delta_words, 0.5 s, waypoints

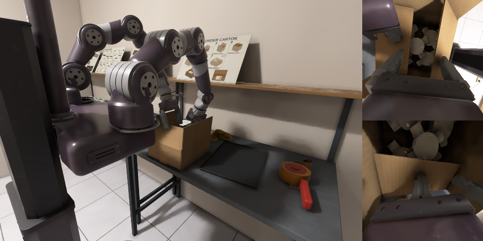R 57 336 872, -28 93 24, -92 -34 21, 0. L -33 285 835, 28 93 -25, -63 -1 -77, 94. Base. Camera 456, 1 30 95, 100 -2 0

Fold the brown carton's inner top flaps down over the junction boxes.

R left 1 down 10 near 1 tipaway 0 L right 14 down 44 away 18 tipaway 1 tipright 1 B500500500
